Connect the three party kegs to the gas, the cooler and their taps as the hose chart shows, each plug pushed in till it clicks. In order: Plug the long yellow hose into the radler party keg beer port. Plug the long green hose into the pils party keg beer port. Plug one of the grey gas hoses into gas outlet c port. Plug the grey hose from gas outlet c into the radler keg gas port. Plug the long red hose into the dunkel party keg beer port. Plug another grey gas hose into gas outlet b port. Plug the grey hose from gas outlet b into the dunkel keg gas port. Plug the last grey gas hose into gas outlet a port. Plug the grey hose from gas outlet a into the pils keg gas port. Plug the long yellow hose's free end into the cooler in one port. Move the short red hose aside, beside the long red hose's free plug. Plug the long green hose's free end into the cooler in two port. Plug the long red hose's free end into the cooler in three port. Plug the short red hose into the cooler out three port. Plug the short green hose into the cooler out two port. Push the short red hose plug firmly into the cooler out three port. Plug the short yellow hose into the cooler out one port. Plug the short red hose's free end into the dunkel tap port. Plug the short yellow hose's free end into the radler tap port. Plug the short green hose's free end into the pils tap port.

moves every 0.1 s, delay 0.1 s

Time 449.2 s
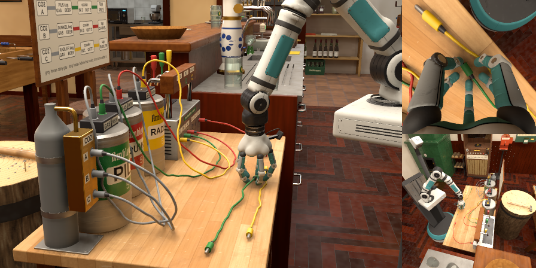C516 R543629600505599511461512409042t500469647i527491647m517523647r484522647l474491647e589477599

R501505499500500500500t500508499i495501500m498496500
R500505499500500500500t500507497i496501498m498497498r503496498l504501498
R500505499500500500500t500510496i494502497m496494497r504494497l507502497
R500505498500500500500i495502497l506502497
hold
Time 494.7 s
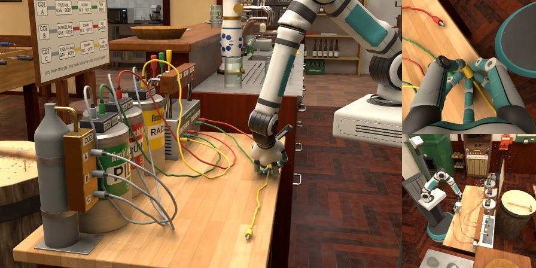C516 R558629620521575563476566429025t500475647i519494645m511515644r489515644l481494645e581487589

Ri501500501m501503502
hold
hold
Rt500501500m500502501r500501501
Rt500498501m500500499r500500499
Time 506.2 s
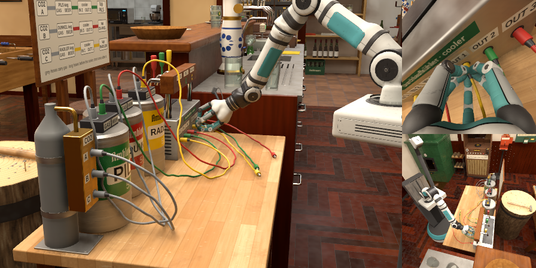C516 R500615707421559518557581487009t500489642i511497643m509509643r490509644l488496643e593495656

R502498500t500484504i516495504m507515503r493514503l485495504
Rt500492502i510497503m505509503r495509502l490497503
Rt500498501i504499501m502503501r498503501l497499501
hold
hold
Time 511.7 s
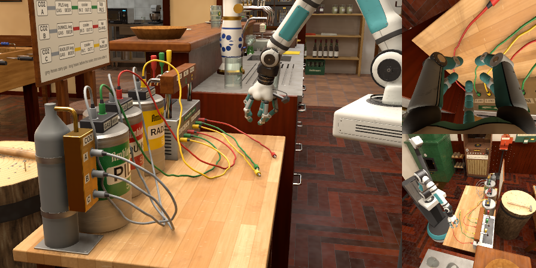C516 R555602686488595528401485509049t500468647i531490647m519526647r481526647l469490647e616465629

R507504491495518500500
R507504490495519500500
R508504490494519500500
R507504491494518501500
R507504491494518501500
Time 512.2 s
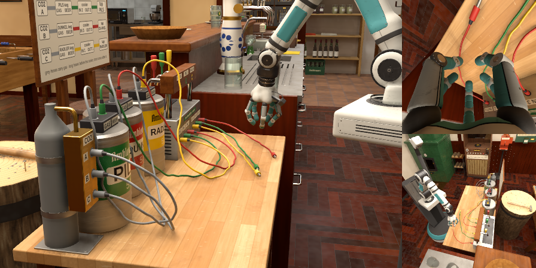C516 R559604681496598520411488543049t500468647i531490647m519526647r481526647l469490647e614465629

R507504491494518500500
R507504491494519500500
R506504491495519500500
R507504491495518500500
R506504491494518501500
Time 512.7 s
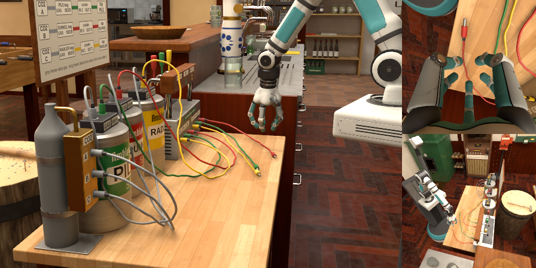C516 R562607675501599511432493573049t500468647i531490647m519526647r481526647l469490647e613466630

R506504492495517501500
R504502495497511500500
hold
hold
hold
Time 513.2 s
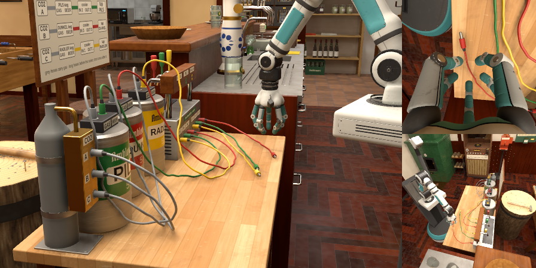C516 R564609672503600503451498587049t500468647i531490647m519526647r481526647l469490647e613466631

R504502496497508500500
R506505492495516500500
R506506491495518500500
R506506492495518500500
R505506492495517501500
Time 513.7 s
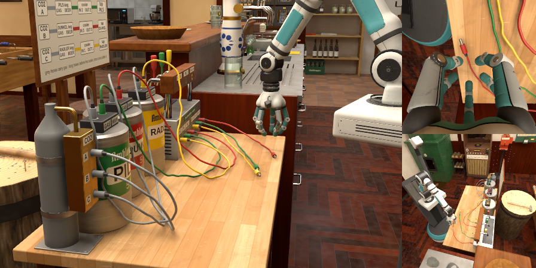C516 R566611669503600497467503594049t500468647i531490647m519526647r481526647l469490647e613467633

R505506493495515501500
R504506494496513500500
R503506495497510500500
R502510497
R502513498500502500500
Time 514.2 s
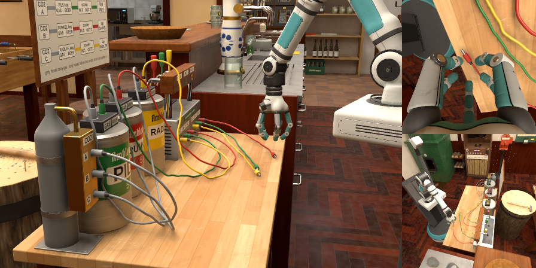C516 R567615665501599489493511599049t500468647i531490647m519526647r481526647l469490647e612468635

R501512499
R501508499
hold
R501501499
hold
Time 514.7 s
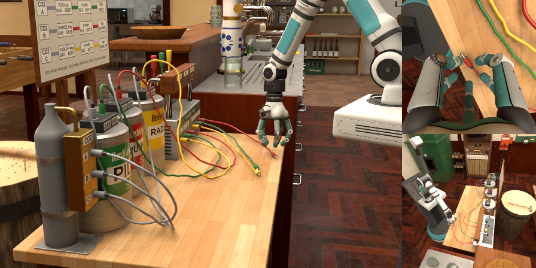C516 R568620665501599489495511599049t500468647i531490647m519526647r481526647l469490647e609471637

R501500500
hold
hold
hold
hold
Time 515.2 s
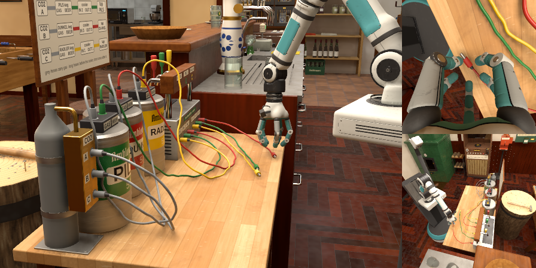C516 R568620665501599489495511599049t500468647i531490647m519526647r481526647l469490647e608471637

R502509500
R502518500
R502519501
R501515501
R501510500
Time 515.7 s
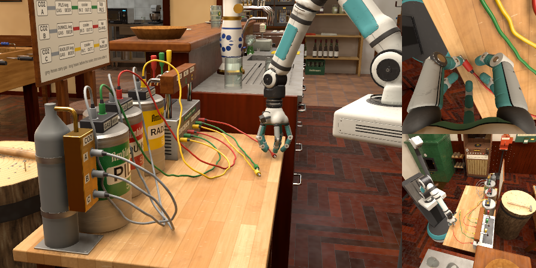C516 R568626665501599489495511599049t500468647i531490647m519526647r481526647l469490647e605474640

R501507499
R502504500
R501503500i498501500m499499500r502498500l502501500
R501503500500500500500i495502500m497496500r504495500l506502500
Ri492503500m495493500l509503500
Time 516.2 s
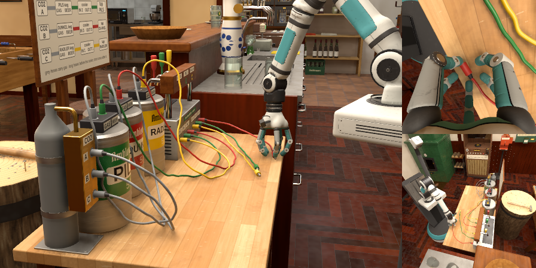C516 R568629665501599488495512599048t500467646i531490647m519526647r481526647l469490647e603476642

R501502501500500500500i495502500r503495500l506502500
Ri495502500r503495500l506502500
R501503500499500500500i498500499m499499499r501498499l502501499
Rt500504499i495502497m497496497r503496497l505502497
R501503501499500500500i495502497r503496497l505502497
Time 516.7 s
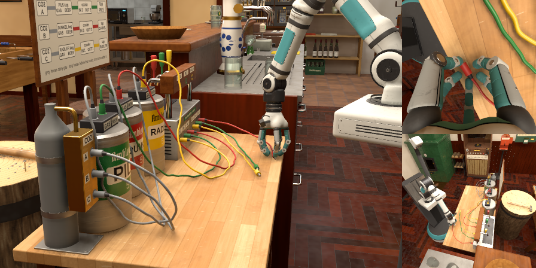C516 R568630665501599486495514599037t500468646i523493647m514519646r486519647l478493647e603477643

R501503501499500500500t500504499i495501498m497496498l505502498
Rl503501499
hold
hold
R502501502493502500500
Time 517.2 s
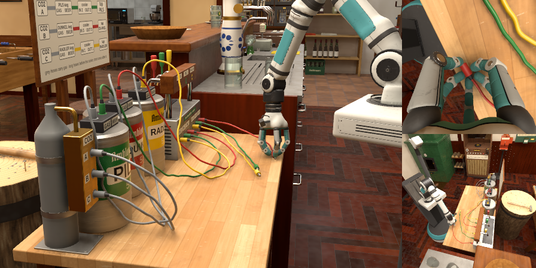C516 R568630664501599484495516599030t500468646i518494644m511515644r489515644l484495644e603478644

R501501503486504500500i501500501m501501501r500501501l499500501
R501500504483505500500t500501500i502500501
R501499503483505500500r499501501
R501499502482505501500m501502502l499499501
R501499502482505501500i501500501r499502502
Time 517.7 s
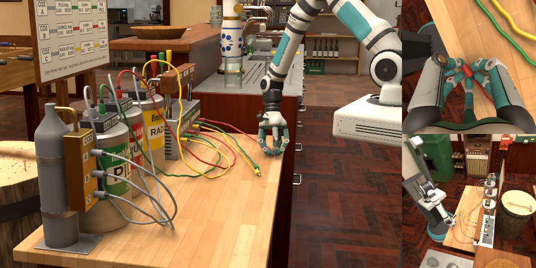C516 R568630665500592462501538592028t500471646i519494645m511515644r489515644l483495645e603483652

R501499503482505501500
R501500503482504501500
R501501502482504502500r499502501
R501501501483504502500
R502501500489503501500
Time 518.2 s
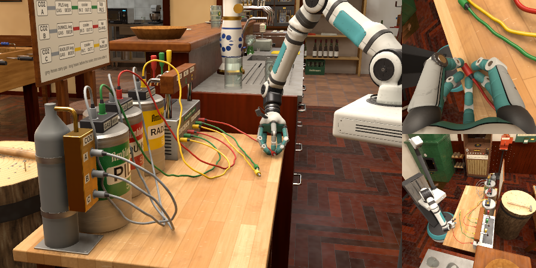C516 R568629666494575434507566575027t500471646i520494646m511514644r489514645l482494646e603495665

hold
hold
hold
Rt500503499i496501498m498500499r501499499l504502498
Rt500508497i489503494m494494495r505494496l511504494
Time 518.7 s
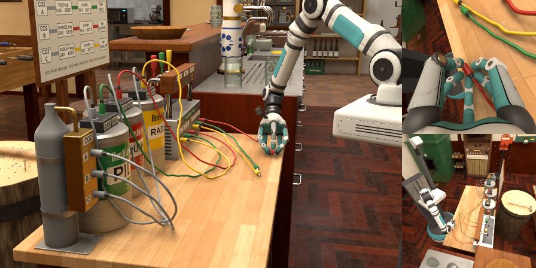C516 R568628667491569428508573568027t500471646i520494646m512514645r489514644l482494646e604499668

Rt500513495i483505490m490488491r510488492l517506490
Rt500511495i485505492m490489492r509489492l515505491
Rt500507497r509491493
Rt500503499i488505493m490491493r509491493l513506492
Rt500502500
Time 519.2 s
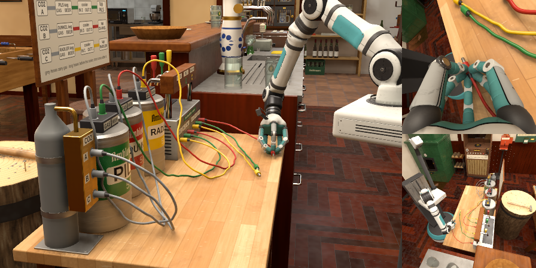C516 R568629666491568427508573568011t500484640i512495642m510509642r491508642l488495643e604499668

Ri488505493
Rt500502500i487506493m490491493l514506492
Rr510491493
Rt500502499l515506491
Rt500503499i486506491m489490492r510490492
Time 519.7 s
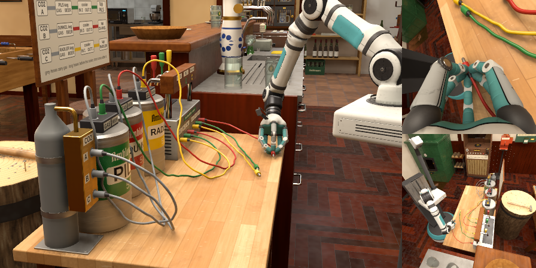C516 R568629666491568427508573568010t500485641i512495643m510508642r491508642l488495644e604499668

R500497500r511490492l516507490
R500494500
R501488500t500503499i485506491m488489492r511490492
R501482499m488489491r511489491
R501477500t500504498l517507489
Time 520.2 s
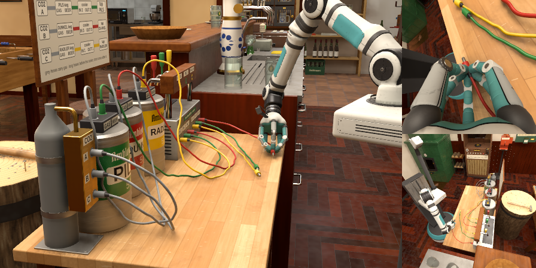C516 R568627666491568427508573568009t500486641i512495644m510508643r491508643l489495644e604497667

R501475500i484507490
R501479500r512489491
R500489499t500504498
R500497500l518508489
Rm488489490r512489490
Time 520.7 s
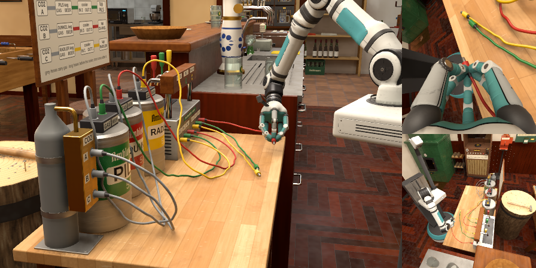C516 R568616666491568428508573568008t500486642i512494644m509507644r491507644l489495645e607490663

Rt500504498l518508488
Ri483507489m487488490
Rt500504498
hold
R498497499500502500500t500505498r512488490
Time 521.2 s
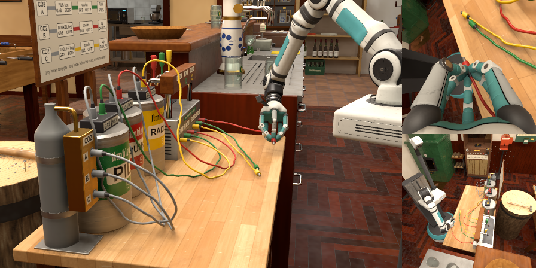C516 R568616666491568427508573568008t500487642i512494644m510507644r491507644l489495645e607490663

R492492499500508501500
R486487499500513502500r513488490
R481484499499516502500t500505497i482508489l519508487
R478483498499518502500m487487489r513488489
R478483498499519502500
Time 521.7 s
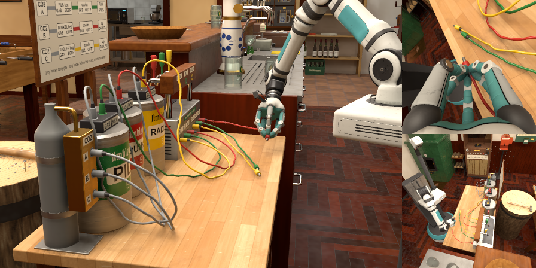C516 R561612666478568430518574565008t500487642i512494645m510507644r491507644l489495645e609487661

R478482499499519502500m486487489
R478481499499519502500
R478482499499518502500
R479482499499518502500
R478482500499519502500l520508487
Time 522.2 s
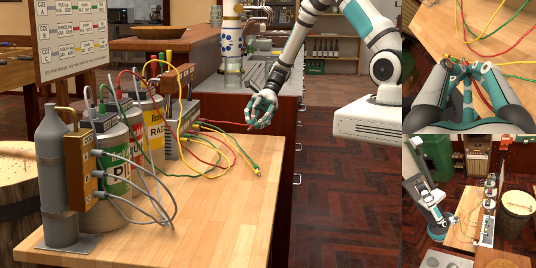C516 R548603666453565441537576554008t500487642i511495645m509507645r491507644l489495646e612479654

R478482500499519502500
R478482499499518502500r513487489
R478481500499518503500
R478481500499519503500
R479481500499519502500t500505497
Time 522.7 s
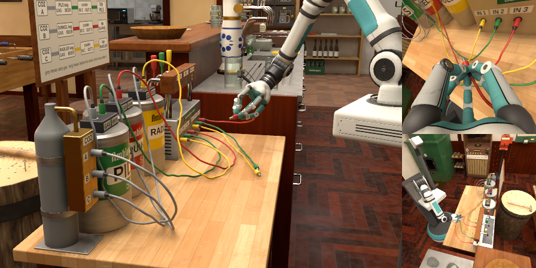C516 R535593666433562459550578537008t500487642i511494645m510507645r491507645l489495646e615472645

R479481499499518502500
R479481500498519502500
R479481501498519502500
R479480500499518502500
R478479500499518502500
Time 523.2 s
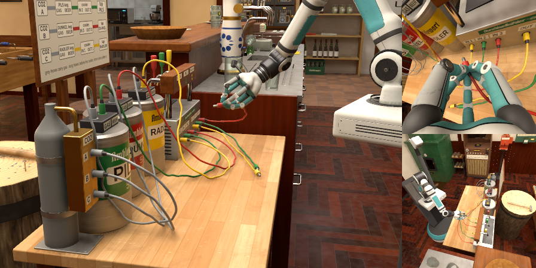C516 R522583667421559483557580515008t500487642i511494645m510507645r491507645l489495646e617466634

R478479501498519502500
R479479501498518501500
R480480501498517501500
R480482502499515501500
R480485502499512500500
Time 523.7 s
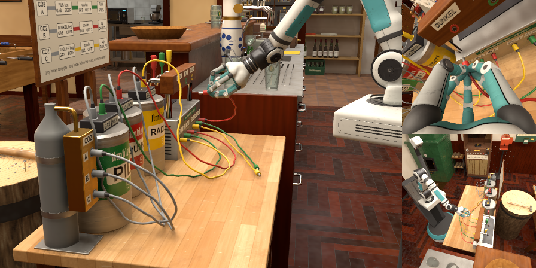C516 R510573668418557508557582493008t500487642i511494645m510507645r491507645l489495646e619462624

R481488503499508500500
R483493503499504500500
R486497504
R490498503
R494498502
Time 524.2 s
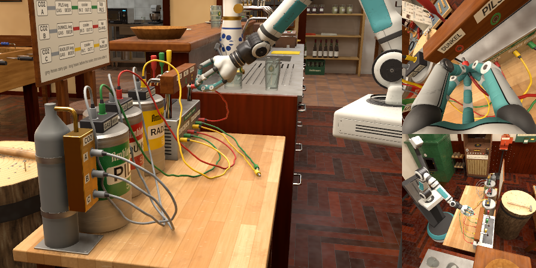C516 R499568670420558518556581485008t500487642i511494645m510507645r491507645l489495646e615463623

R497498501
R499499501
hold
hold
R496498501498502503500
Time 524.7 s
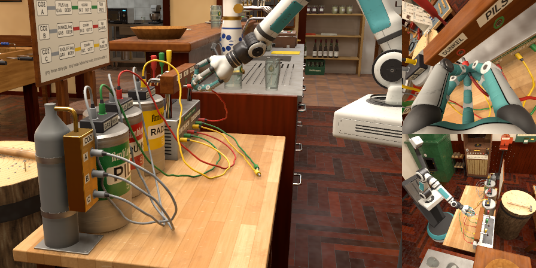C516 R497568671420558518556582485008t500487642i511494645m510507645r491507645l489495646e614464623

R492498502495504505500
R493498502
R496498502
R498499501
R498499501
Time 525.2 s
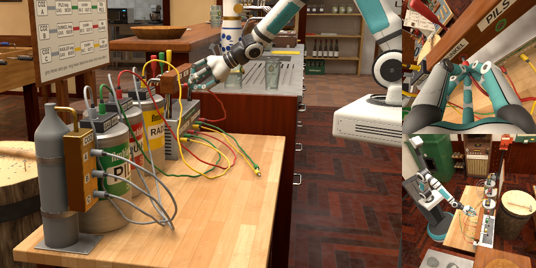C516 R494568672418555518552583479008t500487642i511494645m510507645r491507645l489495646e612465624

R498498501
R498498501
hold
hold
R496499501500500501500t500508495i478509484m484484485r515485485l523509483
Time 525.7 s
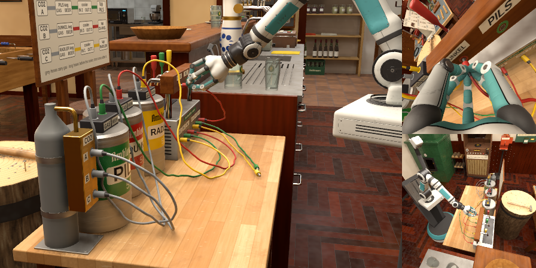C516 R492568672419555518552583479008t500488642i511494645m510507645r491507645l489495646e611466625

R492500502500500502500t500512493i473511479m481480480r519480480l528511478
R489500503500500503500t500512493i472511478m480479479r519479479l529511477
R489500503t500511493
R488499503501500502500m479480479l530509477
R487499503t500510494i472509478
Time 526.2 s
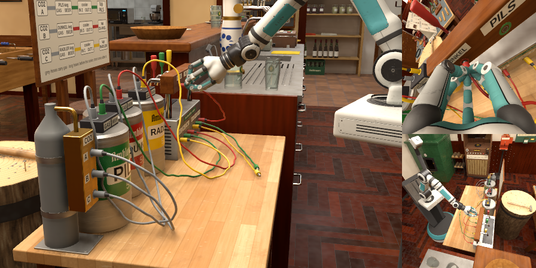C516 R490568672417553518550584479005t500491641i511497645m511506644r491507644l489497645e609467626

R487498503500500499500
R487498503499500497500
R490498502499500496500i471509478r520478479
R491498502499500496500
R494499502500500499500m478479478r520478478
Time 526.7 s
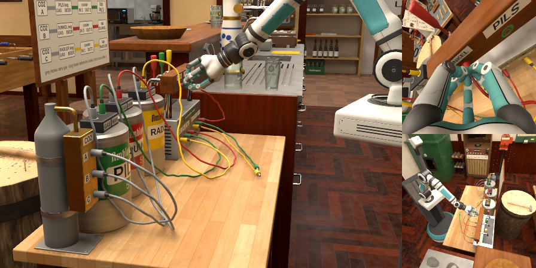C516 R489567673420557518553582479005t500492640i511497645m511506645r491507645l490498645e608467626

R498500501501500503500
R502500500501500504500l530508476
R504501499500500503500t500509493r520478478
R504500499t500510493i471510477
R504500500
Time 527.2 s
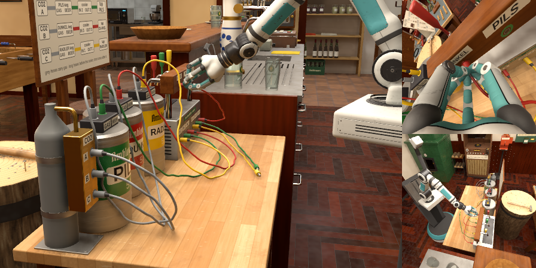C516 R489568673419555518551583479004t500492641i511496645m511505645r491506645l490497646e609466625

hold
hold
R502499500500500500500t500507495i474510480m482482481r518481481l527509479
Rt500497500i489505491m491494492r508494492l511504490
R502499499t500486505i508499499m503510500r497510500l492498499
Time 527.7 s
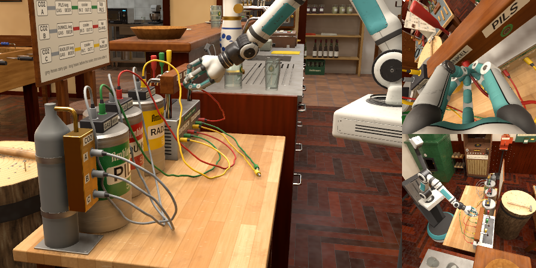C516 R489568673418555518551583479004t500492641i511495646m511504645r491505645l490497646e609466625

Rt500482507i514497501m507516502r492516502l485495501
Rt500483506i516496502m508517503r492518503l483495502
R503498500t500492502i511497502m504514502r494512502l489496502
Rt500498500i504499501m500506501r498504501l496499501
Rm498501500
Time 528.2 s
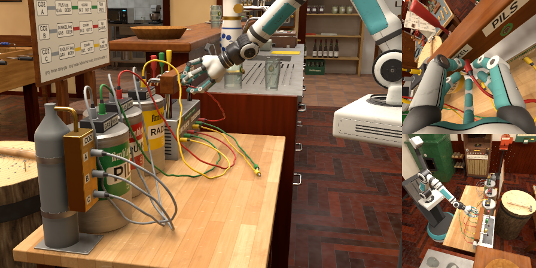C516 R490568672418555518551583479039t500472647i526492647m518521647r484522646l474492646e609466625

Ri499500500r501499500
hold
R502498500t500498500i501500500m501501500r499501500l499500500
R506496499t500495500i505498500m503504500r497504500l495498500
R512492498
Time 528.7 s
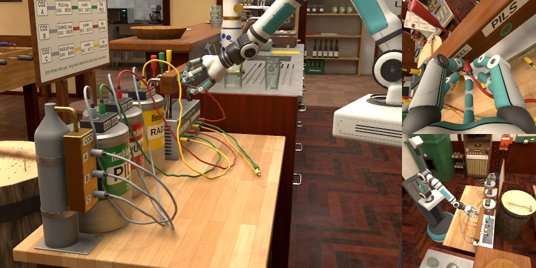C516 R490567672418555518551583479039t500472647i526491647m516522647r484522647l474492647e610466625

R519487497
R525483495
R530479494
R533479492501499500500
R533484488503495499500
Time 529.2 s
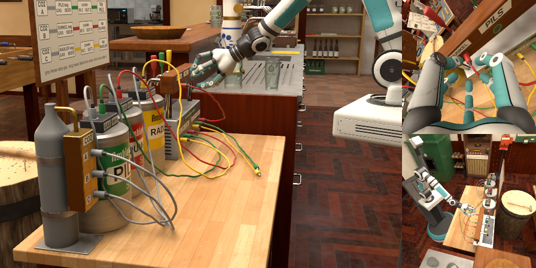C516 R500560670418555518551583479048t500468647i531490647m519526647r481526647l469490647e620461620

R531491484505490498500
R527499482506486497500
R523505482507484496500
R519510483507483495500
R516513483507483494500
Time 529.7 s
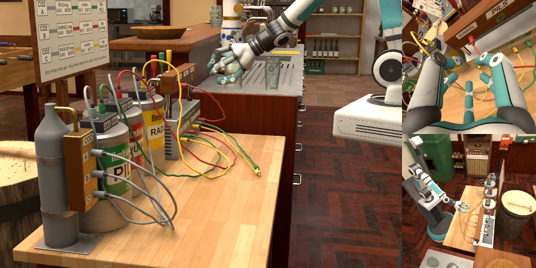C516 R516557661418557508557582497048t500468647i531490647m519526647r481526647l469490647e633457614

R514515484507484493500
R513516484507484493500
R512516484507484493500
R512516485507484493500
R511517486507483493500
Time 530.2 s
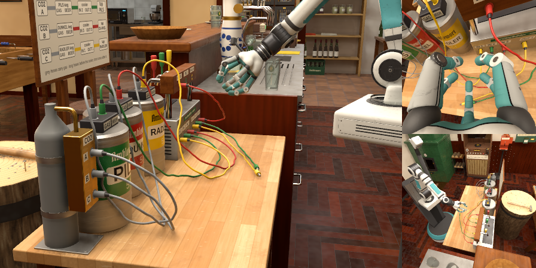C516 R523566652426566492563573526048t500468647i531490647m519526647r481526647l469490647e634457614

R510517486507483493500
R510517486506484493500
R510517486506484493500
R510518486507484493500
R510518486507484493500
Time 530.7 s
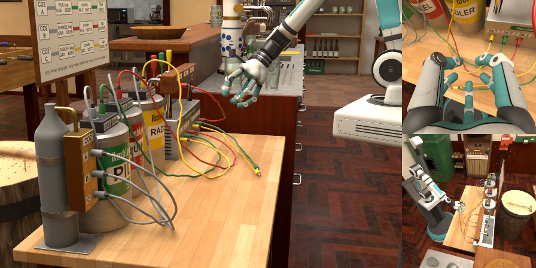C516 R528576643439577481559560554048t500468647i531490647m519526647r481526647l469490647e630458616

R510517487507484493500
R510517487506484493500
R510518487506484493500
R510518487507484493500
R510518486507484493500
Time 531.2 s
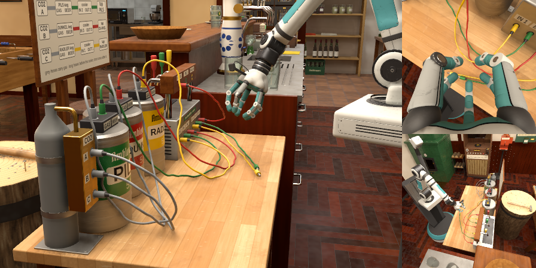C516 R534586636457587475546545577048t500468647i531490647m519526647r481526647l469490647e624459618

R510518486506484493500
R510518487506484493500
R510518488507484493500
R510518487507484494500
R510519487506484494500
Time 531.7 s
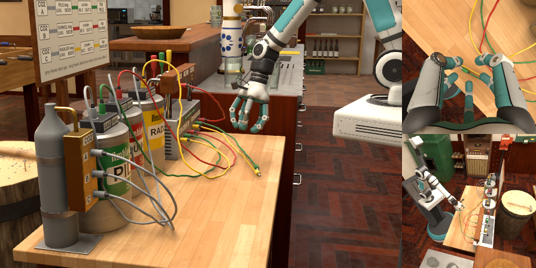C516 R539597628477594477524529593048t500468647i531490647m519526647r481526647l469490647e617462618

R510519487506483493500
R510519487506484493500
R509519488506485494500
R509519489506487495500
R508517491505489496500
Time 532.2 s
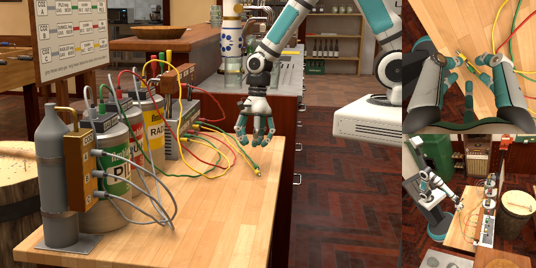C516 R544608622495599484498516599048t500468647i531490647m519526647r481526647l469490647e608465616

R506516493503491497500
R504516495501495498500
R502515497
R502511499
R502508500
